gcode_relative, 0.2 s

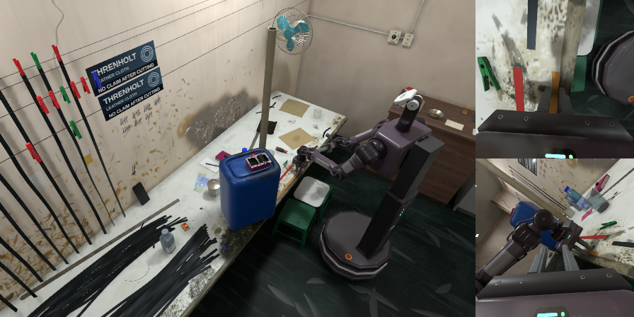R 523 51 165, 8 100 0, 63 -5 -78, 30. L 544 196 12, 0 0 -100, -94 -34 0, 15. Base. Camera -554 1501 1706, 60 -40 -69, -55 -84 1

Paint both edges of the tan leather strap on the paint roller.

T1 G91 G1 X0.1 Y0.1 Z-0.3
T2 G91 G1 X-0.2 Y-0.4 Z5.0 A-0.1 B-0.1 C0.0 S13.0
